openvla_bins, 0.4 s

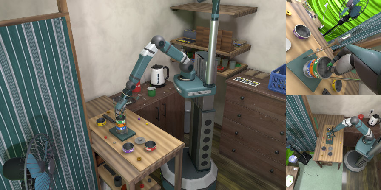R -165 146 1764, -6 77 63, -70 42 -58, 2, tips 15 36 124, 16 61 125, 7 45 63. Base. Camera 1116, -5 -88 -46

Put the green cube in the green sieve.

130 147 140 128 128 128 0 129 129 128 128 128 128 128 128 128 128 128 128
